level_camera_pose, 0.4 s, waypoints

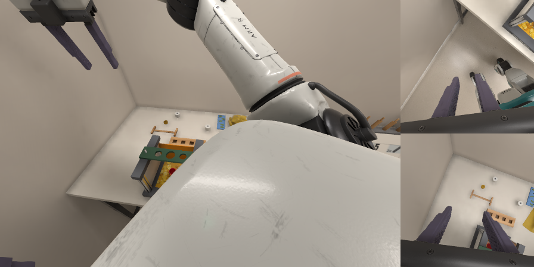R -302 144 433, -2 94 34, 100 0 8, 69. L -285 290 -25, 0 100 0, 80 0 60, 35. Base. Head -57 46. Camera 558, 0 72 69, 100 0 0
R424536358498594534600500508069 L429573244500600500580500560035 B500500500 E500500

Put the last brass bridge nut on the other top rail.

R429553366506597522597499477063
